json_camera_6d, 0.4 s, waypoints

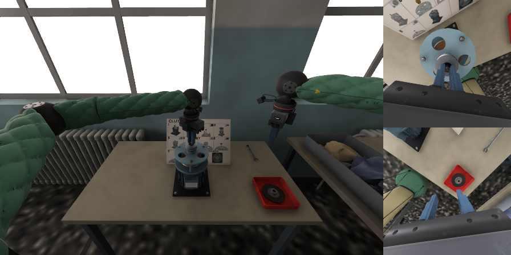R 326 39 580, 0 86 51, 64 -39 66, 46. L -1 64 698, 0 86 52, 76 34 -56, 12. Base. Head 0 30. Camera 702, 0 -86 -51
{"right": {"position": [0.326, 0.039, 0.580], "rotation": [-0.766, -0.326, 0.554, 0.643, -0.391, 0.659], "gripper": 0.046}, "left": {"position": [-0.001, 0.064, 0.698], "rotation": [0.655, -0.389, 0.648, 0.756, 0.338, -0.561], "gripper": 0.012}, "base": [0.000, 0.000, 0.000], "head": [0.001, 0.525]}

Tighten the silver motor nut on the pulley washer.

{"right": {"position": [0.326, 0.039, 0.580], "rotation": [-0.766, -0.326, 0.555, 0.643, -0.391, 0.659], "gripper": 0.046}, "left": {"position": [-0.001, 0.064, 0.696], "rotation": [0.655, -0.382, 0.652, 0.756, 0.333, -0.564], "gripper": 0.027}, "base": [0.000, 0.000, 0.000], "head": [-0.002, 0.526]}
